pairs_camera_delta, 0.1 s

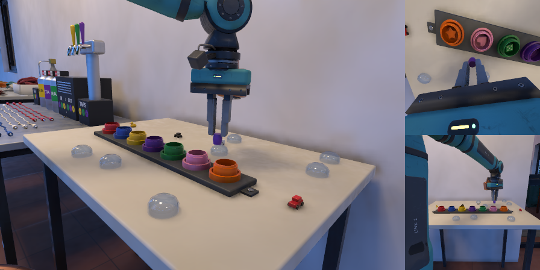R 32 -11 508, -4 97 23, -94 -11 32, 16. Camera 191, 4 -97 -23

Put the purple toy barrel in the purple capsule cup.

position x=-58 y=-10 z=+32 rotation rx=+0.2 ry=+0.0 rz=+0.2 grip=-3
